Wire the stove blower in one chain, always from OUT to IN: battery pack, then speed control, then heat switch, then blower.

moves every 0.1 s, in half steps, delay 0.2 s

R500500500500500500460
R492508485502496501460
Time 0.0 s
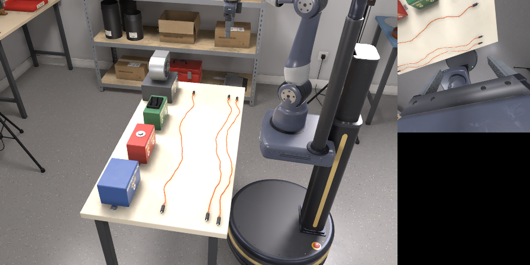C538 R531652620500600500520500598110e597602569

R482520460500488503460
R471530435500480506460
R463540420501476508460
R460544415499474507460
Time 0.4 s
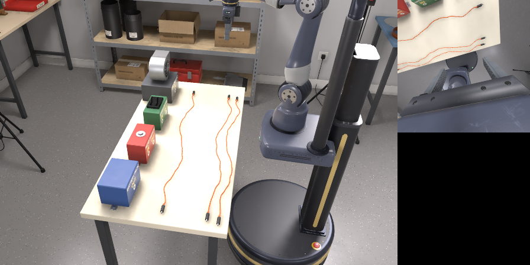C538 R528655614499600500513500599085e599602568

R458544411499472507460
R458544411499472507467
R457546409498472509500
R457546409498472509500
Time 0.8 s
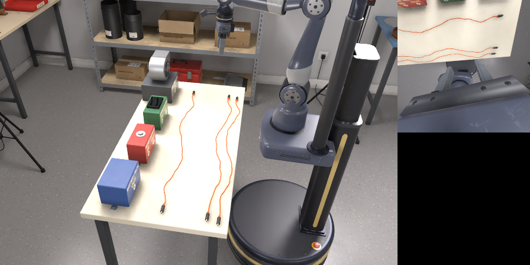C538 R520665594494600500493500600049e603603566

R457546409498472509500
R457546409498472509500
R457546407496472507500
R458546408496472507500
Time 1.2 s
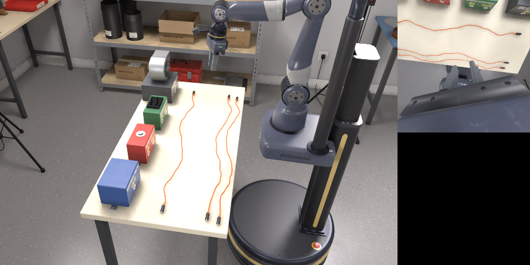C538 R511675574488599497472500596030e601602567

R458546408496472507500
R457544409496472507500
R458546408493472508500
R458546408493472508500
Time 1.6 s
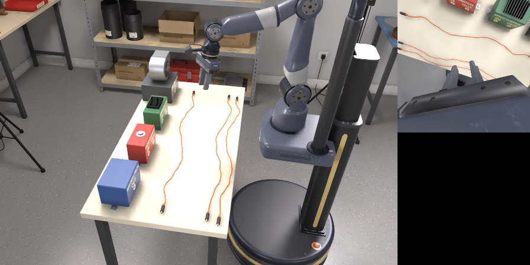C538 R502685554485598492453499588030e593603567

R457544409495472506500
R458544408495472506500
R458546408493472508500
R458546411493472508500
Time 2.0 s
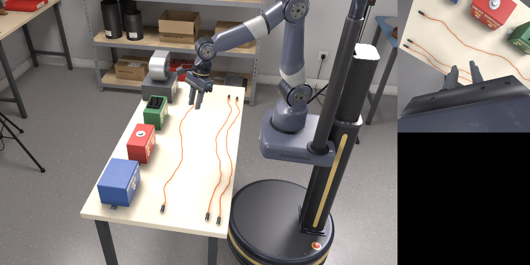C538 R493695533483597485435500576030e580605563

R458546408493472505500
R458546408493472505500
R460546409492472506500
R461548411492472506500
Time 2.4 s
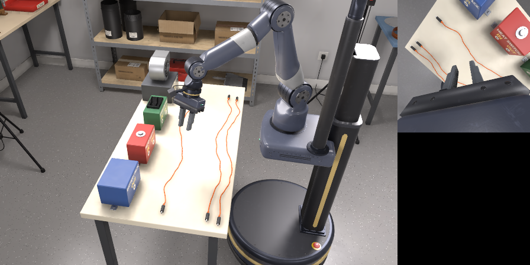C538 R484705512483596477421500561030e566610555

R461550411493472505500
R463552412492472503500
R463556412492472503500
R466560414492472503500
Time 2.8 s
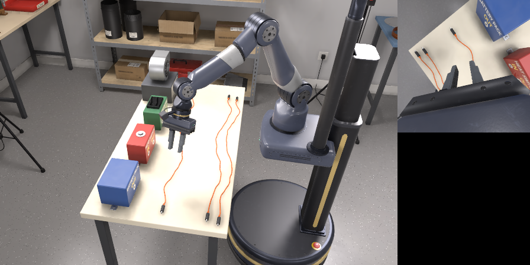C538 R476716492486594469410500543030e552619545

R470562418492472503500
R472564423492474503500
R475568431493478502500
R482568442494484500500
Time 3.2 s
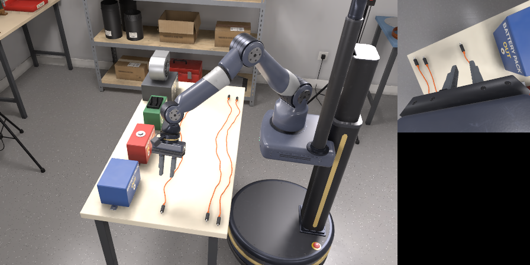C538 R470730473491592462403500522030e539633534

R487560460
R494538476
R499514492
hold
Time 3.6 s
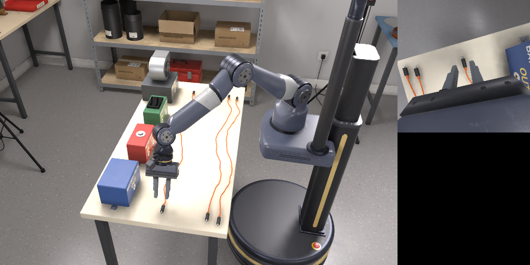C538 R466744461495591459401501513030e531648526

hold
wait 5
R503496503
hold
hold
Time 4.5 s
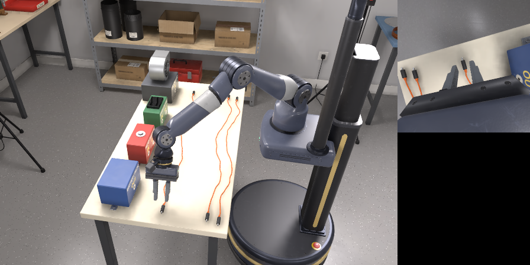C538 R466745461495591458401501513030e531650525

hold
R504516501500498503500
R506536500
R505542497
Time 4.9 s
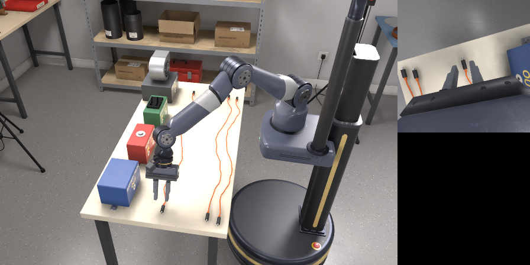C538 R466745461495591458401500513030e531650526

R503536497
R504528498
R503518500
R503508500
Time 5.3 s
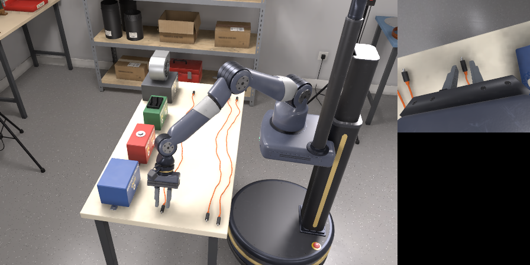C538 R467754460494591458401499512030e529654524

R500500500
R502498501
R502498501500500500470
hold
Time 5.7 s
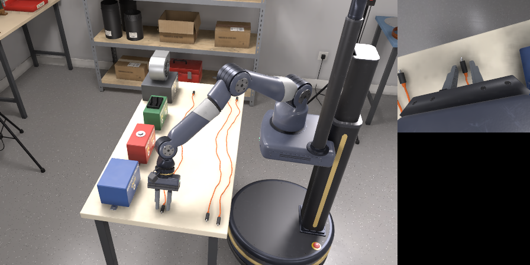C538 R467756460494591458401499512030e529656523

hold
hold
hold
hold
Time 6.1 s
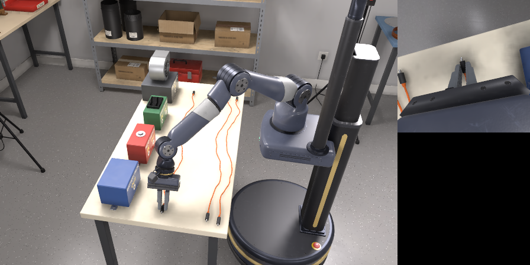C538 R467756460494591458401499512011e529656523

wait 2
R500480503500504500500
R499462502500510500500
R496460502499518502500
R494472500499528502500
R493478502500534500500
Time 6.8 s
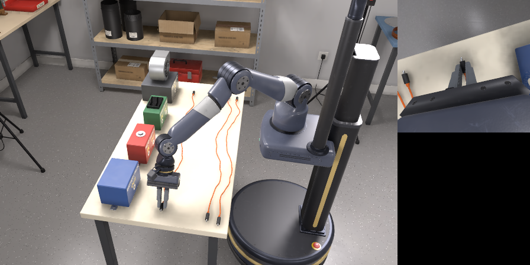C538 R466752460493591459401500516011e530653524

R493482502500536500500
R492484503498534499500
R490484502498536499500
R489484504500536500500
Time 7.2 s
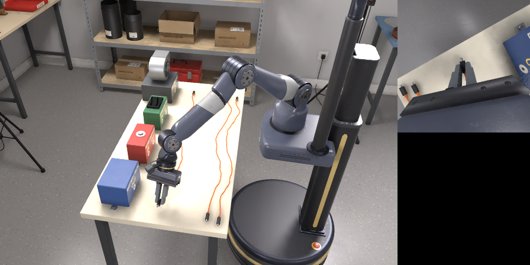C538 R464747460483591461408499539011e533649524

R490484502500536500500
R489486504499536502500
R487488502499536502500
R486488504500536500500
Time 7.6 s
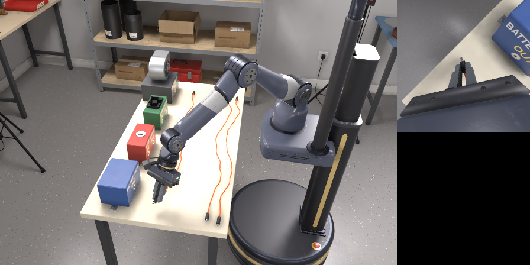C538 R462745460475591466420500560011e535646523

R486488504500536500500
R486490504500536500500
R486492504500536500500
R486494504500536500500
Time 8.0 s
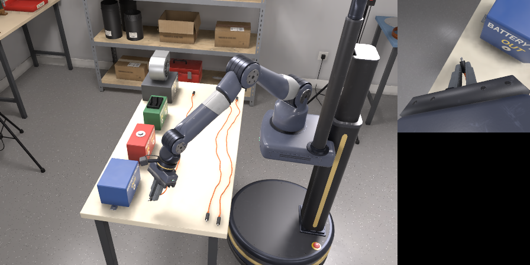C538 R459742461466591474439500579011e536647521

R485494505500538500500
R485494505499536502500
R486496504499534502500
R486496504500536500500
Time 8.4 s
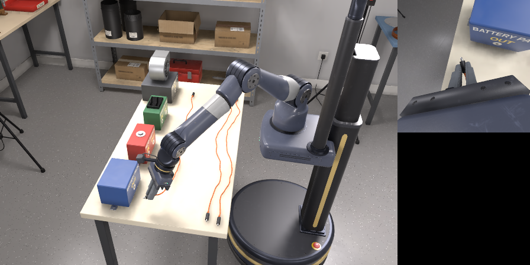C538 R455741461460591486467500594011e536650518

R486496504500536500500
R486498504500534500500
R488498505498532499500
R490498505497528500500
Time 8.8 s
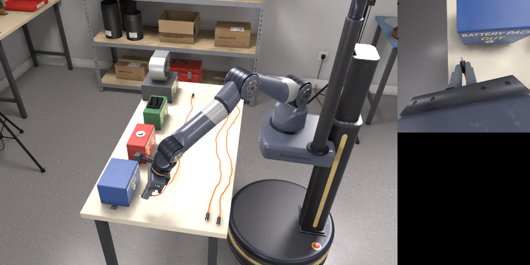C538 R451740462457590497494500600011e535655515

R495498503499520502500
R499498502502510501500
hold
hold
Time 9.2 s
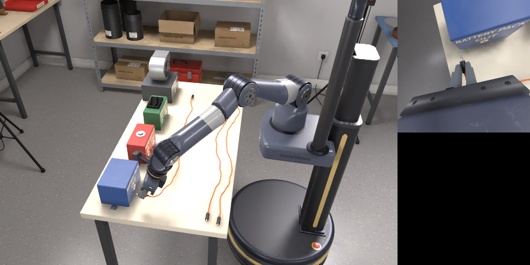C538 R449741463458591505514501599011e534661513

R502498501
R502498501498500499500
hold
hold
R501506520
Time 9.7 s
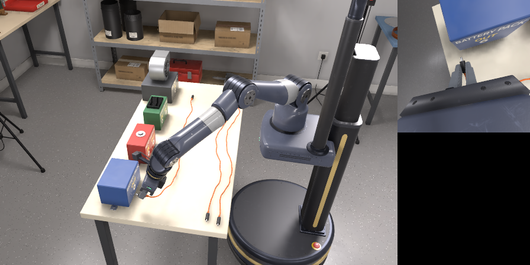C538 R449741463458591506516500599011e534662512

R503516537
R502524549
R501528557501502498500
R498524551
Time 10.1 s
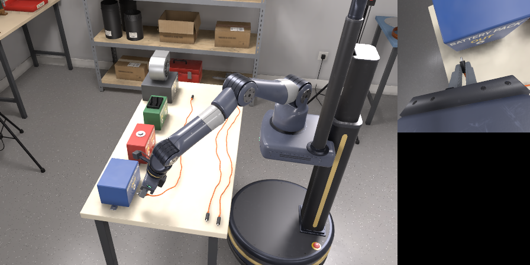C538 R448742466458591506515501599011e533659514

R493520544
R488514532
R484506521
R485502511
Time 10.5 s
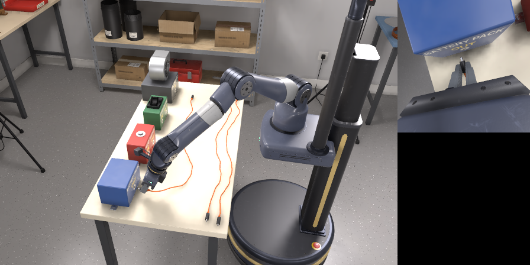C538 R447748477459591507516500599011e531656519

R488498505
R489496504
R487496502
R486496504
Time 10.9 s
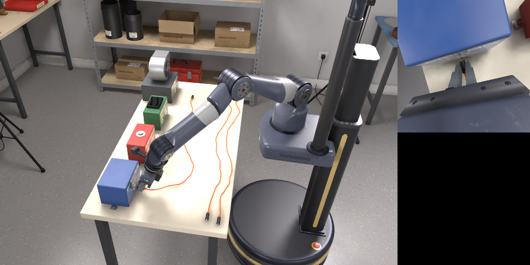C538 R444750480459591507516500599011e529659520

R483498504
R480498504
R482498505
R486498504
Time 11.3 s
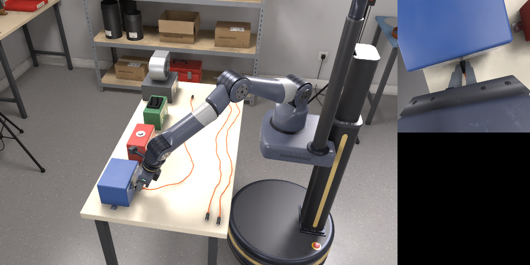C538 R442750480460591507517499599011e528661520

hold
hold
R490498502
R496498502
R502498501
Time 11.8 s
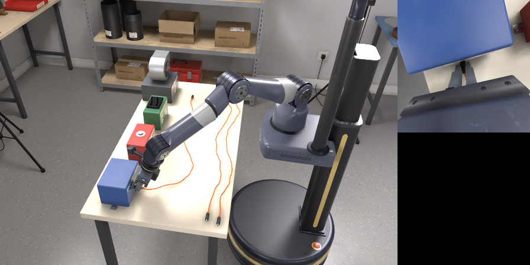C538 R442750480461592507516499599011e528662520

R506498500
hold
hold
R504498501500500500519
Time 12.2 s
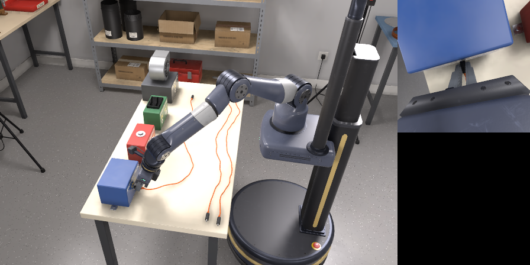C538 R442750480459591507516500599011e528660520

hold
hold
hold
R504492501
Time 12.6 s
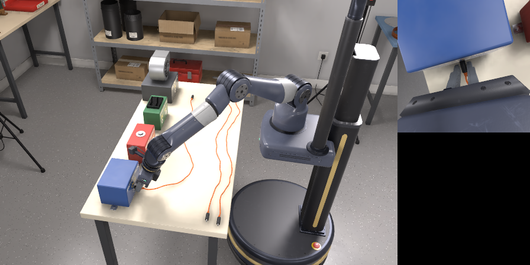C538 R442750480459591507516500599022e529660520

R514468502
R526444510500504500500
R535436536500512500500
R540442567500522500500
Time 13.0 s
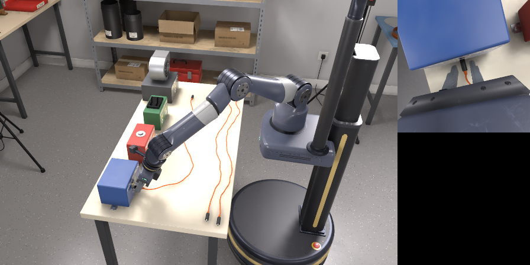C538 R443747480459591507516500599030e530657521

R539464592500526500500
R534484607500528500500
R530496611500528500500
R529498610500528500500
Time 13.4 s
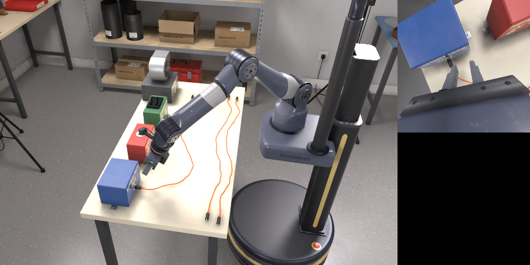C538 R451736493460591512530500595030e536642527

R530498611501528498500
R532498613501528498500
R530496611500530500500
R530496611500530500500
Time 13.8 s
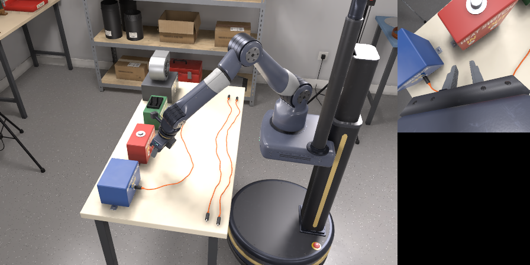C538 R457736517464591521549500587030e538632537

R530496611501528498500
R532498613501528498500
R530498611500528500500
R529496610500528500500
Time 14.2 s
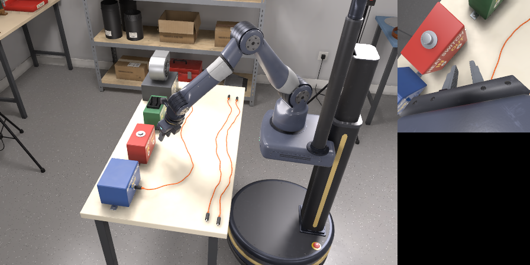C538 R463735542469591528567500574030e541626548

R532496610500528500500
R532496610502528501500
R532498610503528500500
R531498607501528498500
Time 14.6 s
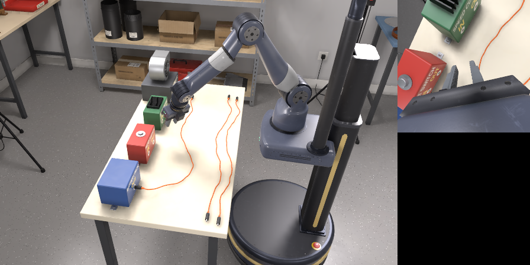C538 R469735566476591534581500558030e542623558

R532498610500528500500
R532496610500528500500
R532496610500528500500
R530498606502528501500
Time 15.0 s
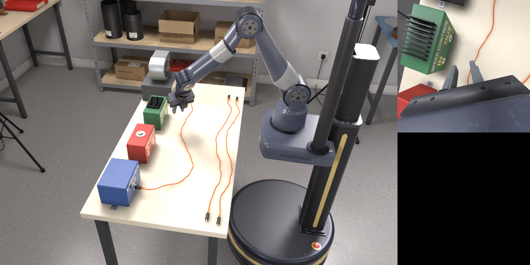C538 R475735590484591538592500539030e544621568

R532498610503528500500
R531498607501528498500
R532500610500528500500
R530504609500528500500
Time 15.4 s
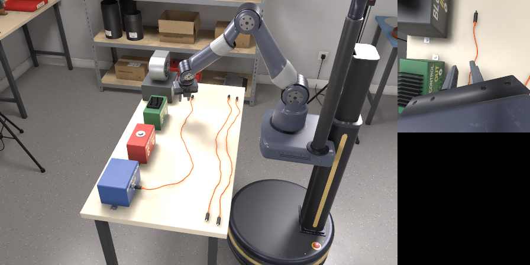C538 R481734614492591541598500519030e544621579

R530514603502528501500
R527526590503526500500
R522538567501520498500
R514544539500516500500
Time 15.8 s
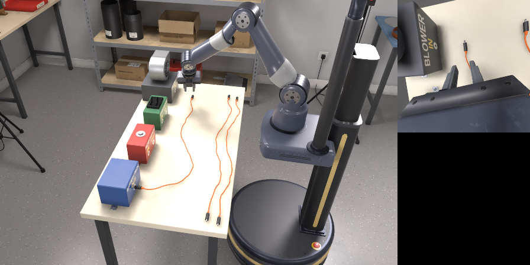C538 R487736638501591542600500497030e544625591

R507528517502510501500
hold
hold
hold
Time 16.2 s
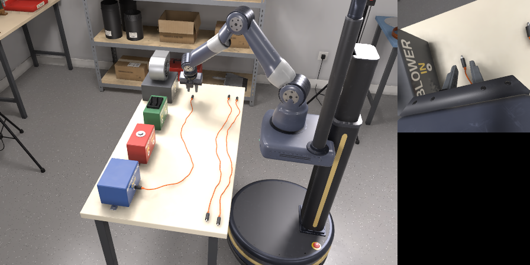C538 R490744648507591541599500485030e540631598

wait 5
R501500498
hold
hold
hold
R500520503
R499540507
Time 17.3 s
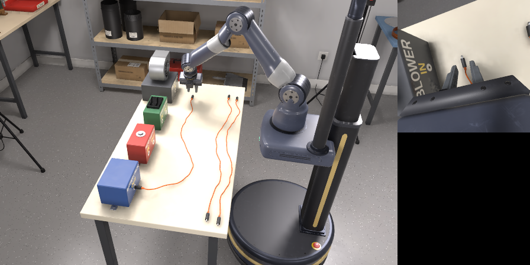C538 R490744648507591542599500485030e540631598

R498544509
R499538507499500502500
R503532505
R502522504
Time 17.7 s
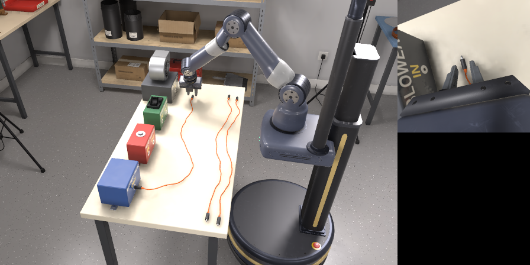C538 R490751649507591542599500485030e537635600

R502510501
hold
R503500500500500500470
hold
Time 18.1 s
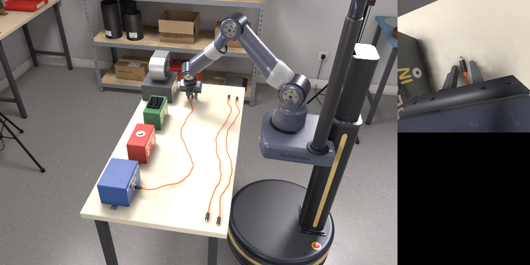C538 R490756650507591541599500484030e535638602

hold
hold
hold
hold
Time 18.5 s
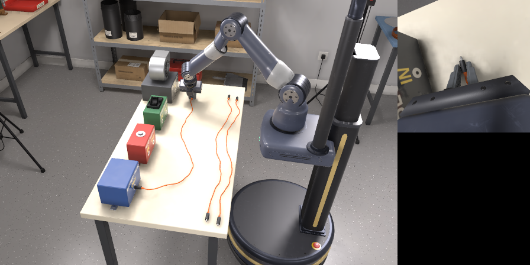C538 R490756650507591541599500484013e535638602

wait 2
R501474498500496500500
R500450497500492500500
R498442490502482501500
R495448482502470501500
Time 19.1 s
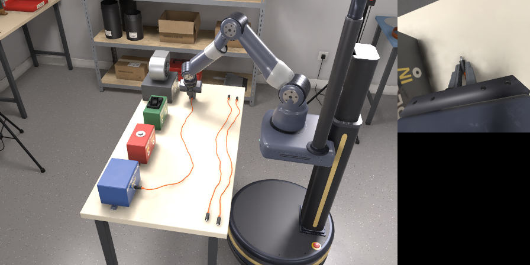C538 R490754650506591541599500486011e535637601

R491454474500464500500
R489464464500462500500
R487474457500462500500
R487482451500462500500
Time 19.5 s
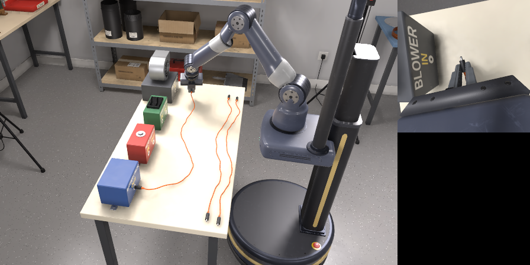C538 R488743646497591542600500506011e542628597

R487490448500462500500
R486496446500460500500
R486498446500462500500
R485498447500462500500
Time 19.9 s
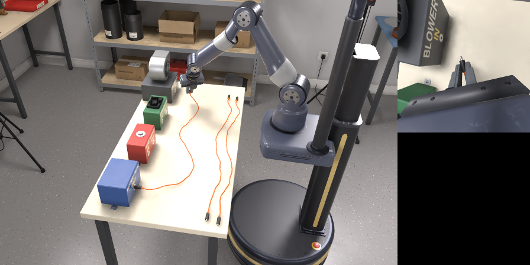C538 R485739636485590540594500535011e546623591

R484500449500462500500
R482502447500462500500
R481500446497462500500
R481500449499462502500
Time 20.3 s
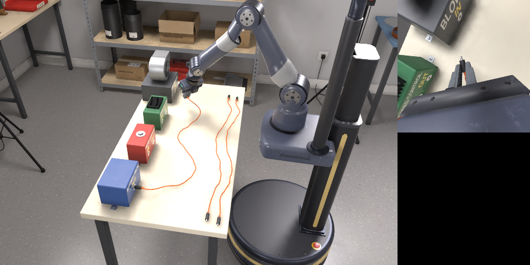C538 R482739626476590535582499557011e547621587

R481502449500462500500
R479502448500462500500
R478502449500462500500
R480502450500462500500
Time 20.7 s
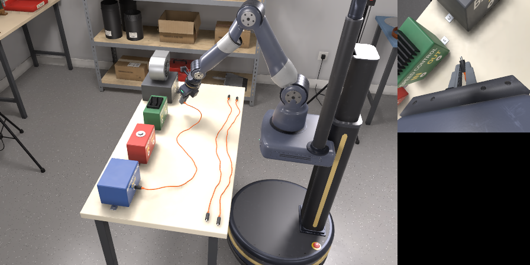C538 R477740612466591525559500581011e547620583

R478502452500462500500
R478502455500464500500
R483502461500470500500
R488502471500478500500
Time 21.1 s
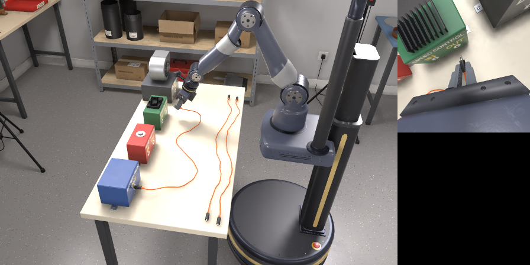C538 R472740601460591514533499594011e546620581

R495500485499488502500
hold
R502498501
hold
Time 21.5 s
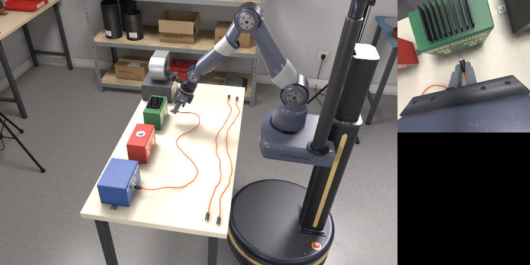C538 R469741594458591507517500599011e545621580

hold
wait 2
R495514485501500498500
R489530470
R483536464500498497500
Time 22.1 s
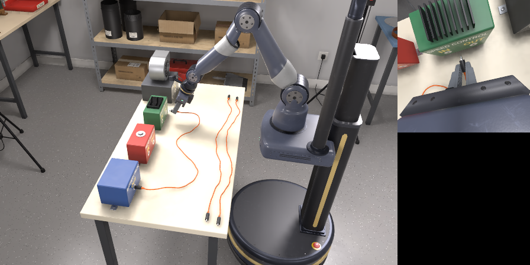C538 R469741594458590507517500599011e545621580

R478532467
R477524477
R478514489
R481504497
